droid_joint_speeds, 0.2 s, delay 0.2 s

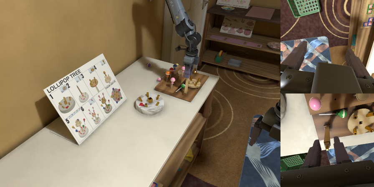R joints 21 65 -97 113 -20 -46 2, 124 -297 150, 1 0 -100, -96 -27 -1, 32. L joints 18 2 2 84 7 -102 -9, 534 285 308, 0 0 -100, 0 -100 0, 94. Torso joints 741. Base. Camera 1113 354 814, -56 -60 -57, -73 68 1

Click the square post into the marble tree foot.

[0.03, -0.11, -0.10, -0.17, 0.08, 0.06, -0.01, 0.66, 0.00, 0.00, 0.00, 0.00, 0.00, 0.00, 0.00, 0.00, 0.001, 0.000, 0.000, 0.00]
